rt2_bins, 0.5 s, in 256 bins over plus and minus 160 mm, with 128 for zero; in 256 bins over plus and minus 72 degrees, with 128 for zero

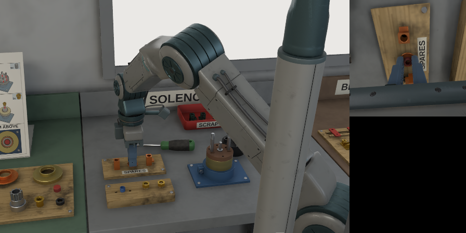R 519 357 31, 0 0 -100, -99 -14 0, 14. Base. Camera -546 326 730, 88 -7 -47, -6 -100 3

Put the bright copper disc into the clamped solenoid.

0 125 105 193 128 128 128 255 128 128 128
